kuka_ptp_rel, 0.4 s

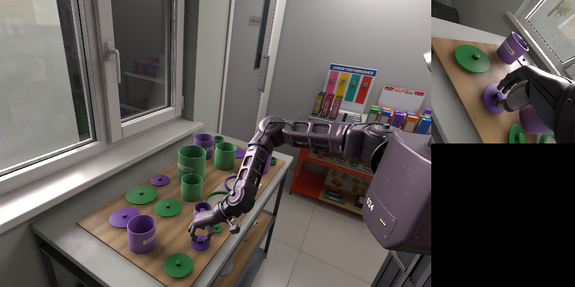R joints 81 34 -121 101 23 -56 103, 532 -106 33, 8 0 -100, 100 0 8, 19, tips 13 24 105, 20 54 105, 5 55 105, -8 34 55, -18 33 50. Torso joints 738. Base. Camera 474 487 667, 6 -90 -43, -99 -11 9

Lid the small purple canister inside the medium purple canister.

PTP_REL {A1 -0.28, A2 -0.06, A3 0.04, A4 -0.29, A5 -0.19, A6 0.15, A7 0.03}
GRIP(0.0)
SET_thumb({thumb_x -0.1, thumb_y 3.4, thumb_z 0.1})
SET_index({index_x 0.1, index_y -5.6, index_z 0.1})
SET_middle({middle_x 0.0, middle_y -5.1, middle_z 0.1})
